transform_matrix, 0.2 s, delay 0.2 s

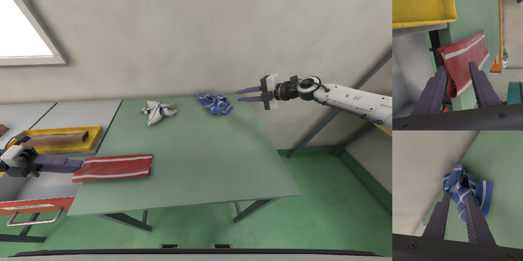R 693 -212 958, 61 61 -50, -36 -36 -86, 27. L 371 432 865, 8 -91 -41, 3 -41 91, 41. Base. Head 0 48. Camera 149 0 1315, 67 0 -74, 0 -100 0
right matrix: 0.705 -0.356 0.614 0.693 -0.709 -0.357 0.608 -0.212 0.003 -0.864 -0.504 0.958; gripper: 0.027
left matrix: 0.997 0.034 0.075 0.371 0.083 -0.407 -0.910 0.432 0.000 0.913 -0.408 0.865; gripper: 0.041
base: 0.000 0.000 0.000
head: -0.001 0.839

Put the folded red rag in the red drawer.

right matrix: 0.705 -0.356 0.614 0.693 -0.709 -0.357 0.607 -0.212 0.003 -0.863 -0.504 0.958
left matrix: 0.997 0.033 0.076 0.372 0.083 -0.406 -0.910 0.423 0.000 0.913 -0.408 0.867; gripper: 0.032
